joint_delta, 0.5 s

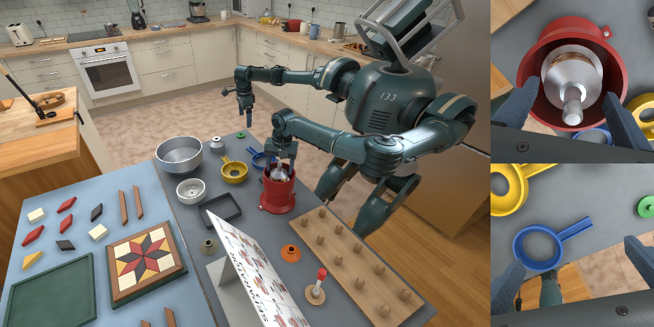R joints 47 71 -31 108 83 -110 40, 400 -402 212, 1 0 -100, -20 -98 0, 110. L joints 94 4 -94 83 -86 86 -57, 442 -58 176, 0 -1 -100, 71 -71 1, 71. Torso joints 364. Base. Camera 863 500 779, -35 -69 -64, -88 48 -4

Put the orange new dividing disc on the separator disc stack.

R501499500500500499500500 L539556533514533546461473 B500500500
